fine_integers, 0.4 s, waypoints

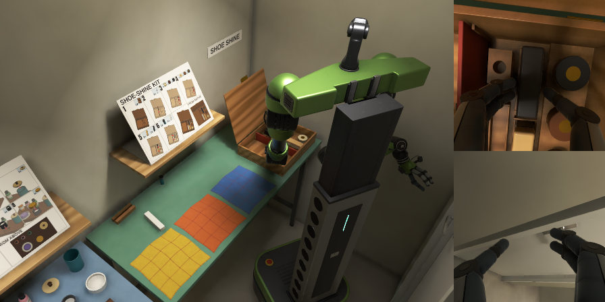R -139 -488 976, -94 -16 -29, -32 27 91, 66, tips 0 -42 145, 12 41 147, -12 41 146. L 591 -82 888, 21 13 -97, 51 -86 -1, 44, tips 0 31 145, 12 -30 146, -12 -30 147. Base. Camera -888 858 2240, 70 -29 -66, -38 -92 0
-13936,-48839,97642,12556,-14651,-7388,6576,0,-4193,14502,1152,4102,14680,-1151,4084,14622,59083,-8178,88822,-29406,-8057,-3632,4399,0,3104,14507,1152,-3001,14630,-1152,-3009,14655,0,0,0

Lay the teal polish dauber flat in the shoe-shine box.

-13941,-48844,97639,12551,-14658,-7374,6576,0,-4251,14504,1152,4095,14686,-1152,4110,14624,55425,-4295,95005,-29327,-8300,-3635,4803,0,3257,14507,1151,-3212,14630,-1152,-3220,14655,-5,0,-3
